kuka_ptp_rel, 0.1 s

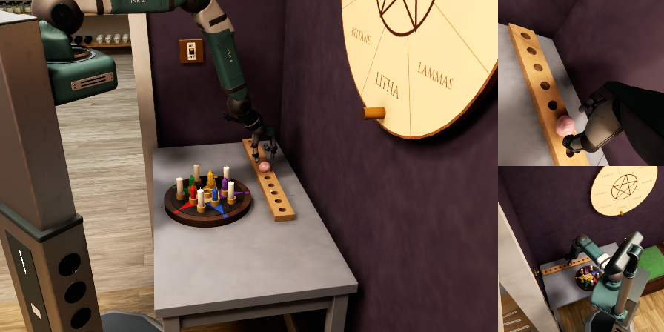R joints 21 80 83 -18 -10, 610 -199 78, -6 -9 -99, 98 -22 -4, 33, tips 15 13 124, 15 80 125, 6 43 74. Torso joints 895. Base. Camera -519 -1061 782, 68 57 -46, 64 -77 1

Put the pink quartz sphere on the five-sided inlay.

PTP_REL {A1 -0.08, A2 0.95, A3 -0.74, A4 -0.20, A5 0.07}
GRIP(32.8)
